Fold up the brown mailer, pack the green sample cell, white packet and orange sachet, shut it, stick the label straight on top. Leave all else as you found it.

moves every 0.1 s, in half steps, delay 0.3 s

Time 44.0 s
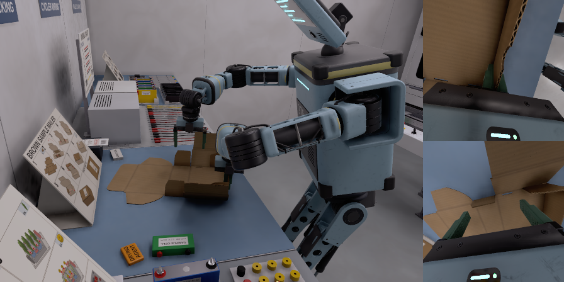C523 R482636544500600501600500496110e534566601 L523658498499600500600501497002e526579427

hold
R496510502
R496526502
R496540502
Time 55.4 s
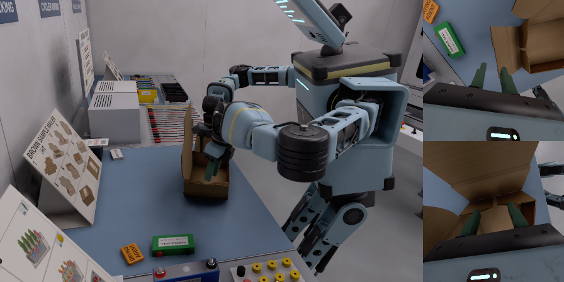C523 R506641543499600500600501494060e539569611 L505620454480598505542504591031e547559383

L483514479504470504500
L485510483502478504500
L491506490502488502500
hold
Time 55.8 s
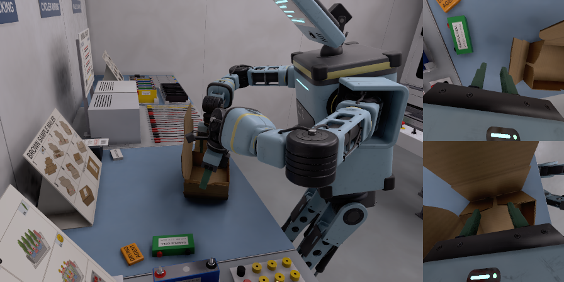C523 R506641543499600500600501494060e539569611 L500622447476597503517501599031e550561380

hold
hold
L498502500
hold
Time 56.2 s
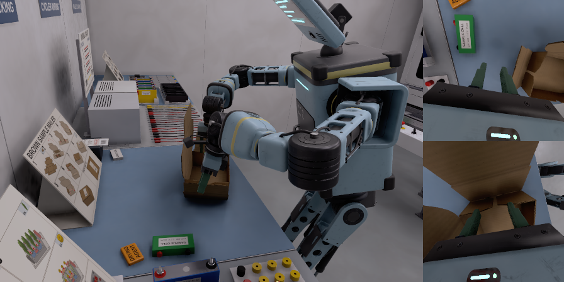C523 R506641543499600500600501494060e539569611 L499623444474597502506500600031e551562379

L496504500
hold
L498502502
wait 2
L499524512500500502500
L497546524500500504500
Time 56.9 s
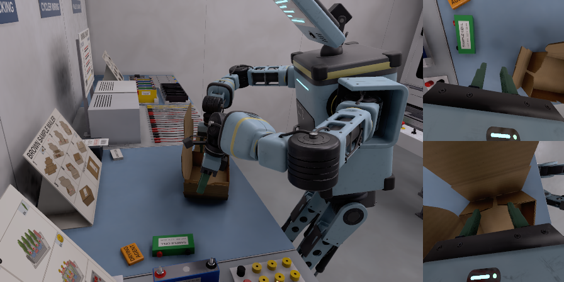C523 R506641543499600500600501494060e539569611 L498624444474597502506500600031e551562379

L496546538500500506500
L495530550501500510505e469514530
L493510558501500510500
L491492563501500510510
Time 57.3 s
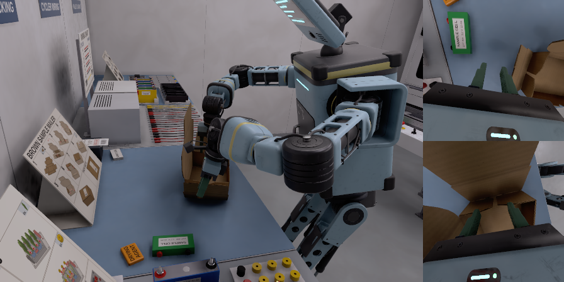C523 R506641543499600500600501494060e539569611 L498630448472596502506500600031e550564381

L489482565501500512500
L489476565503500512508
L489480567503500510500
L491488567501500510500e465500550
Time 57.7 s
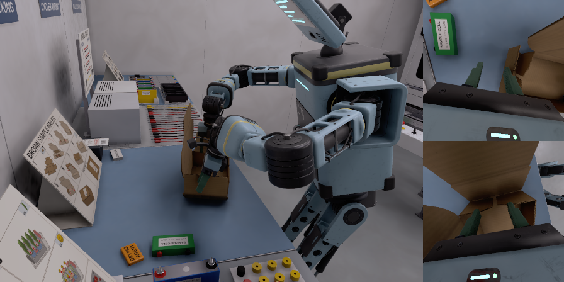C523 R506640543499600500600501494060e539569611 L497631460465594502506500600045e543567388

L497496562e467502550
L501506556e472506547
L503520550
L502526544
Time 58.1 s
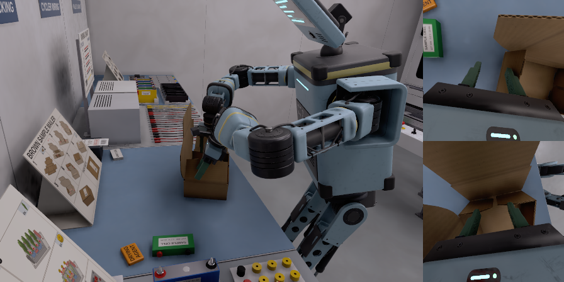C523 R506640543499600500600501494060e539569611 L495627474458591503506500600053e535567398

L502536538502500500500
L502544530
L501550520
L501554512
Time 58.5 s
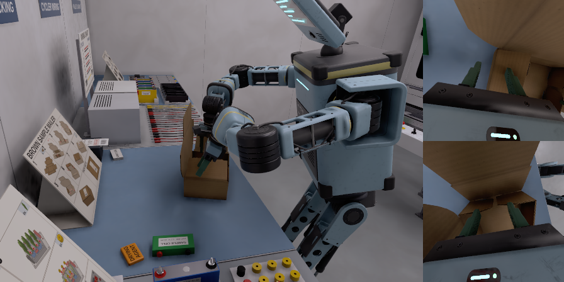C523 R506641543499600500600501494059e539568611 L496631483458591502506501600053e530570408

L500556506500500500500e501526510
L500558500e502524508
L498556496
L498550494500500500495
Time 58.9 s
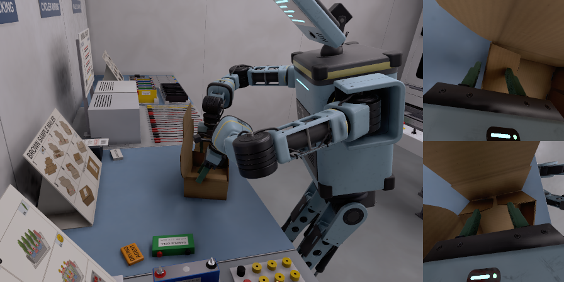C523 R506641543499600500600501494060e539568611 L496642487458591503506500600054e529576412

L500536492
L499522490500500500495
L498510492500500500495
L498504496498500500495
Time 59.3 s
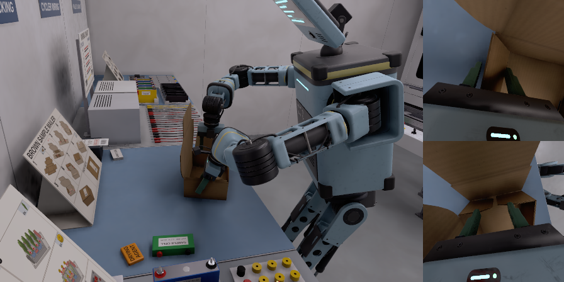C523 R506641543499600500600501494060e539569611 L496652486458591503506500600049e530582413

L498502498498500500495
L498502498500500498495
L498502496500500498495
L498502494498500500495
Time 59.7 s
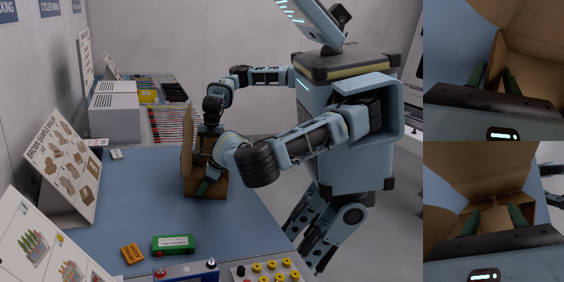C523 R506641543499600500600501494060e539569611 L496654486457590503506500600040e531583413

L498502494498498500495
L498500494498498500495
L496500494498500500495
hold
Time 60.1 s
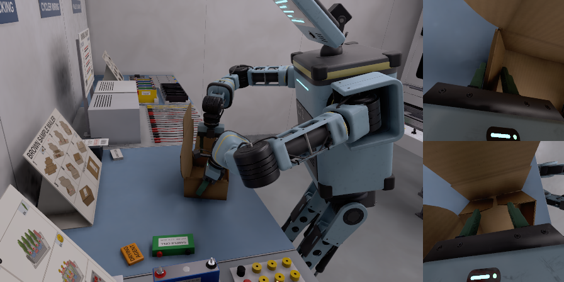C523 R506641543499600500600501494060e539569611 L496654486458591504507499600031e531583413

L496500496498500500495
hold
L498500498498500500495
hold
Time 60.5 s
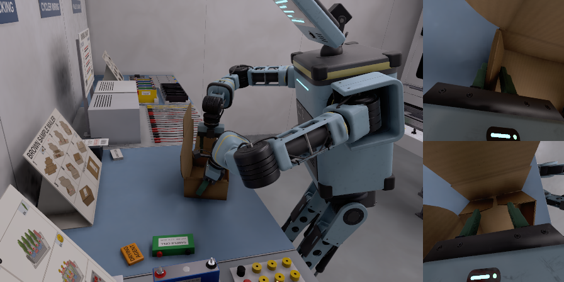C523 R506641543499600500600501494060e539569611 L496654485458591503506500600026e531583413

L498500500500498500495
hold
L498500502500500500495
hold
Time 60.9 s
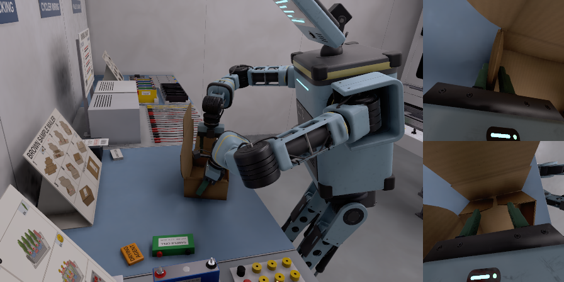C523 R506641543499600500600501494060e539569611 L496654485458591503506500600021e531583412

L498500504
L498502504498500500495
L498508504498500500495
L498518506
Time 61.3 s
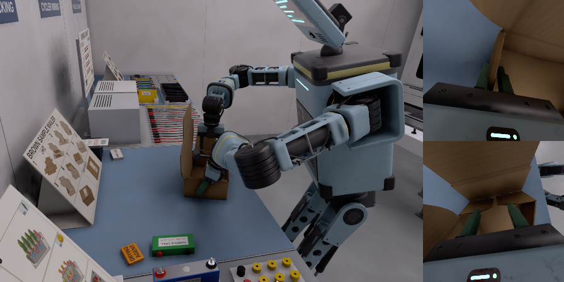C523 R506641543499600500600501494060e539569611 L496654485458591503506499600019e531583412

L498526506
L498532506500500500495
L500530506
hold
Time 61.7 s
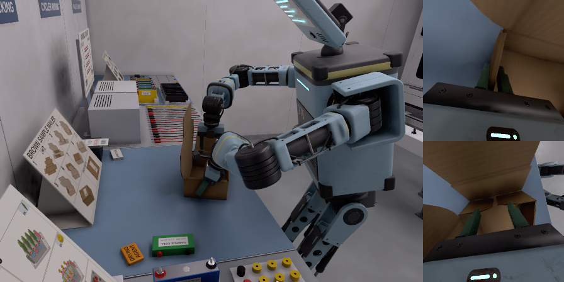C523 R506640543499600500600501494060e539569611 L496655484458591503506500600017e532583412

L500528508
L500528508500500500495
hold
L501526510500500502504
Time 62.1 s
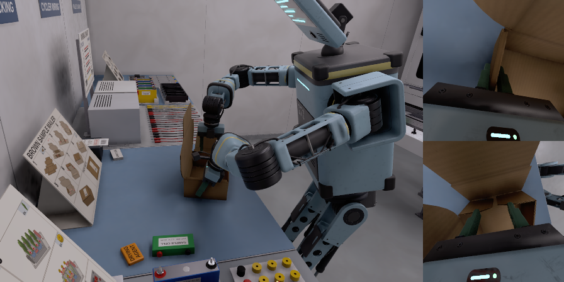C523 R506641543499600500600501494060e539569611 L496656484458591502506500600016e532584412

hold
L501526510500502502500
hold
L499526510500502502504
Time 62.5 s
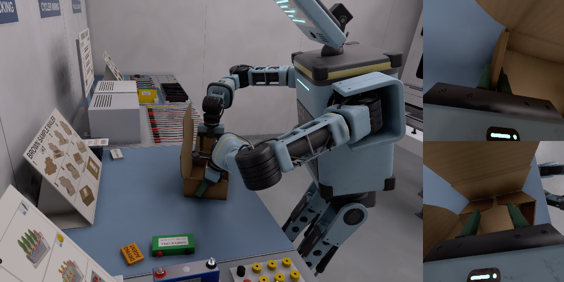C523 R506641543499600501600501494060e539569611 L496656484459591502505500600014e532584412

hold
hold
hold
hold
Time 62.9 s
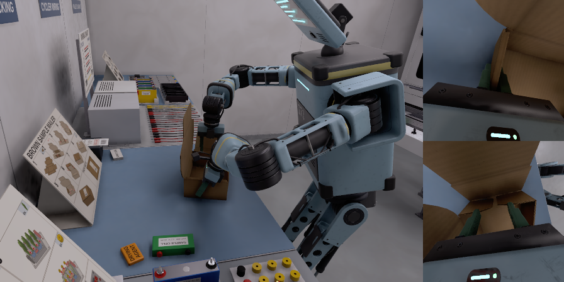C523 R506641543499600500600501494060e539569611 L496656484459591503506500600013e532584412

L501526512500500502504
L496520508e498504508
L494510502500502502500e498496502
L492502500500504502504
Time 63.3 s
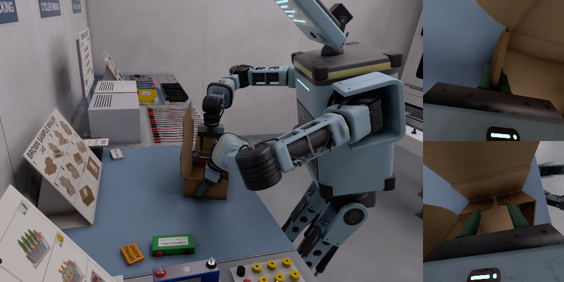C523 R506641543499600500600501494060e539569611 L496656484459591502506500600012e532584412

L492498500
L492496500500502504504
hold
L496498500
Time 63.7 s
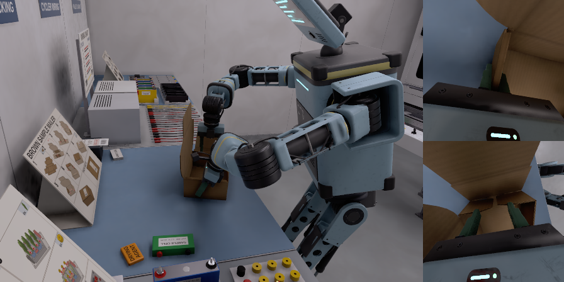C523 R506641543499600500600501494060e539569611 L495656484459591503507500600009e531583412

hold
L496504500
L496510500
L498516500
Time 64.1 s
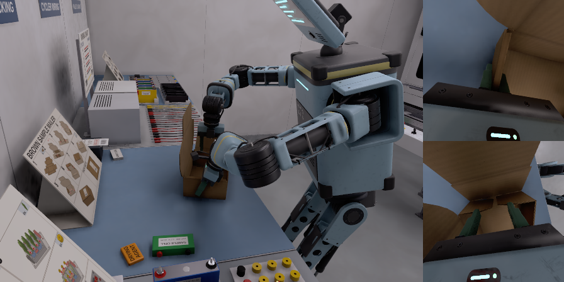C523 R506641543499600500600501494060e539569611 L495655484459591503507500600009e531582412

L498520500
L498524498
L498526498
hold
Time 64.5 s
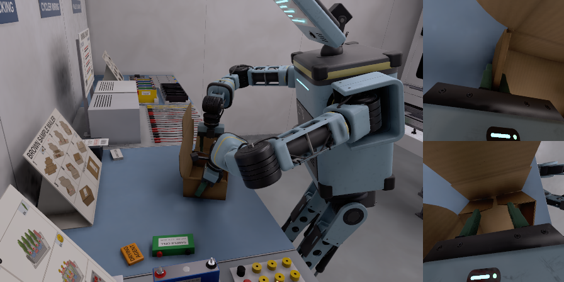C523 R506641543499600500600501494060e539569611 L495656484459591504508500600009e532583412

hold
L498532498500498502508
L498538500
L498544498
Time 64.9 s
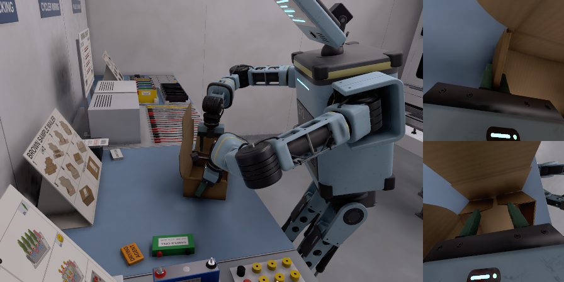C523 R506641543499600500600501494060e539569611 L495656484459591504508500600009e532583412

L498544498498500502508
hold
hold
L496530498
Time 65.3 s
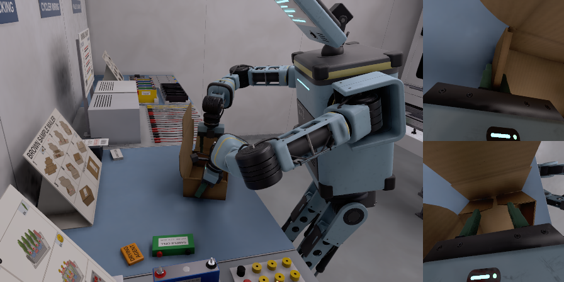C523 R506641543499600500600501494060e539569611 L495657484460591503507499600010e532584412

L496520498
L496512498500500508500
L496508500
L496508500
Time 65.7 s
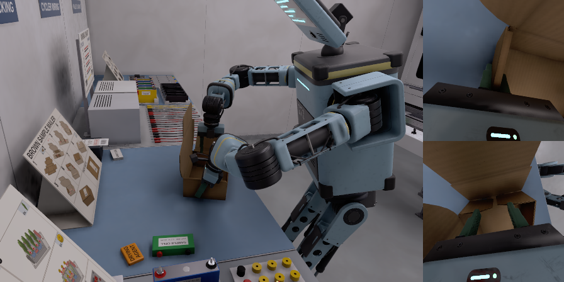C523 R506641543500600500600500494059e539569611 L495657484461592503507500600010e532584412

hold
hold
R504488506
R510462507500498500497
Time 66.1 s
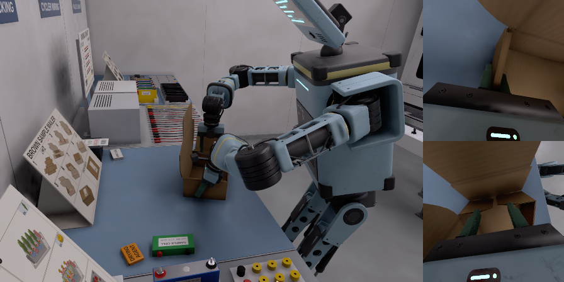C523 R506641543500600500600500494059e539569611 L495657484459591503507500600010e532584412

R511448509502486504500
R513452511504474504500
R513462513506468502497
R511470511506464502500
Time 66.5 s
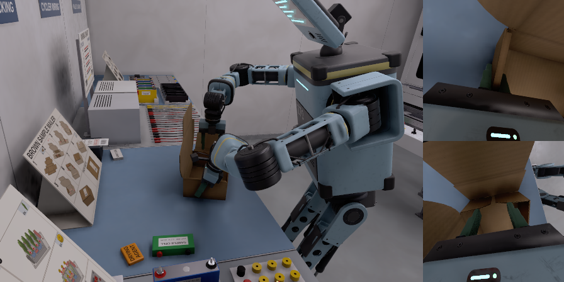C523 R508635544499600500600501496056e540567613 L495657484459591503508500600009e532584411

R511472511506464504497e507474510
R511474511504464504500e507474512
R509474516504464502497
R509480520506464502500
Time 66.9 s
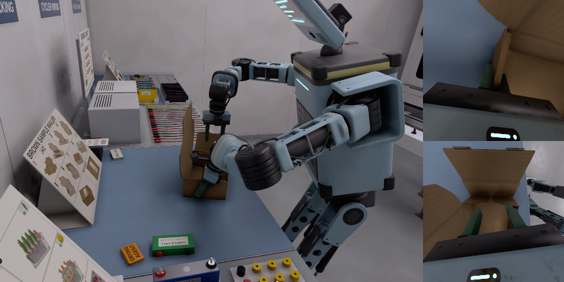C523 R511626547496600504598504521050e541561615 L495657484459591503508500600009e532584411

R503484528506464504497
R500494534504466504500
R498500542504466504497
R496502546506464504500
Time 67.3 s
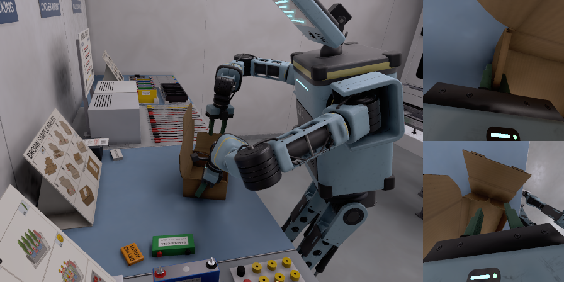C523 R513621551491599506588505547044e543556619 L495656484459591503508500600009e532584411

R494502546506464504497
R494500546506466502500
R494500546504464502497
R494502544504464504500
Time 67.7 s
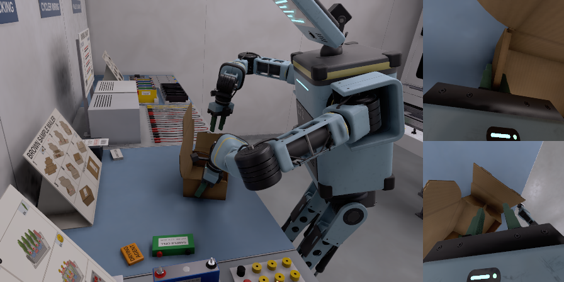C523 R513620560486599507572506569038e549555626 L495656484459591503508500600009e532584411

R494504544506464504497
R494504544506464504500
R492508540504466504500e533496524
R488510535504466504500
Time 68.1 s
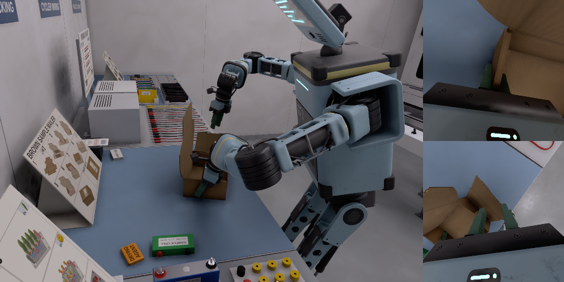C523 R512620570481598506552505586032e556555633 L495656484459591503508500600009e532584411

R484514531506464504500
R483516527506466504500
R487514523504472504497
R489510517502478502497
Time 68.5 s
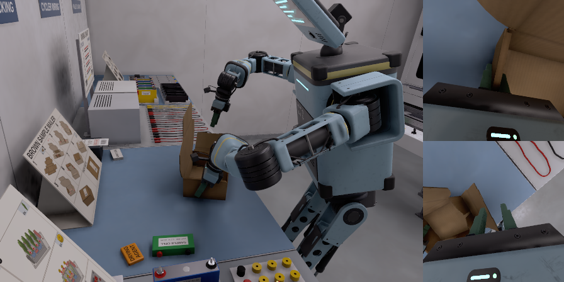C523 R510621578477597504527502596032e564554639 L495656484459591503508500600009e532584411

R493506510502488500500
hold
R500502500
hold
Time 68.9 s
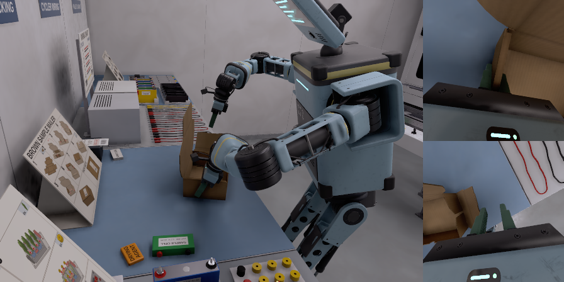C523 R507624582474597502508500600029e567555641 L495656484459591503508500600009e532584411

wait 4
R500500498
hold
hold
R498500500
hold
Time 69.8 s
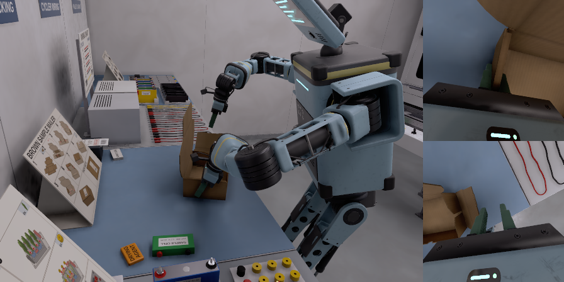C523 R507624582474597502507499600029e567555641 L495656484459591503508500600009e532584411

R498504500
R498526498500500502500
R498550492500502506503
R495550480500502508500
R492536464500502508503
R487514451500500508500
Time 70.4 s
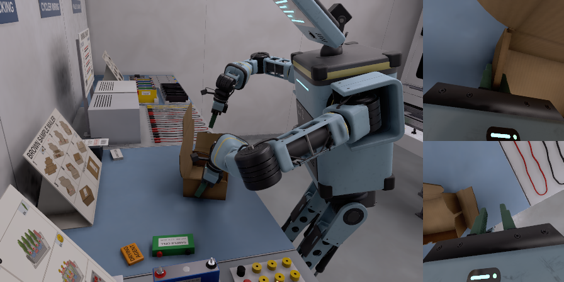C523 R507626582474596502507499600029e567556641 L495656484459591503508500600009e532584411

R483494441500500508510e456498466
R481480437501500510500e454492464
R479474439503500512509e456492464
R481478439503500512500e456496460
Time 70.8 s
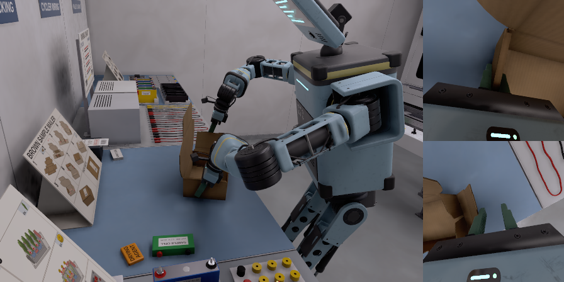C523 R506633575468595503509500600034e562560637 L495656484459591503507500600009e532584411

R479482437501500510500
R485492439500500506500
R489504442500500504500
R493516448
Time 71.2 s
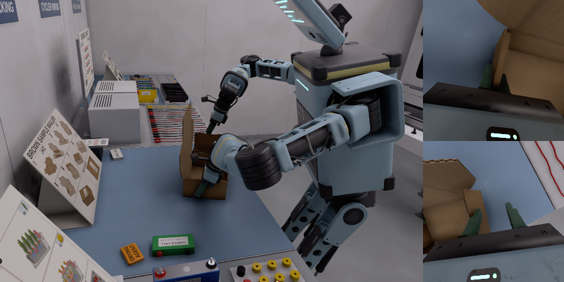C523 R502628562461592504508500600053e552559629 L495656484459591503507500600009e532584412

R496526454500500500503
R496538464500500500503
R496546470
R497550480
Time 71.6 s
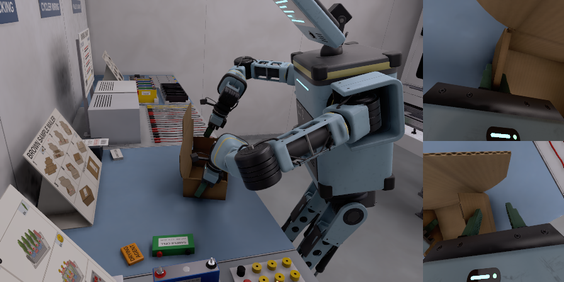C523 R500628550458591504509500600053e544560620 L495656484459591503507500600009e532584412

R497554488
R498556496
R500558500
R500556504
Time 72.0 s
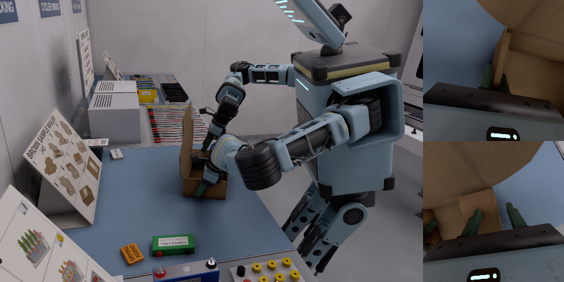C523 R499637543458590504509499600055e540566613 L495656484459591503507500600009e532584412

R500552508500500500495
R501538510
R499522512
R498510508502500500495
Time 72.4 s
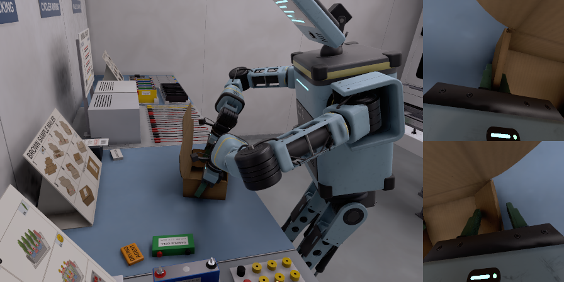C523 R499649543458591504509500600056e540573611 L495656484459591503507500600009e532584412

hold
R498502504502500500495
hold
R498502506502500500495
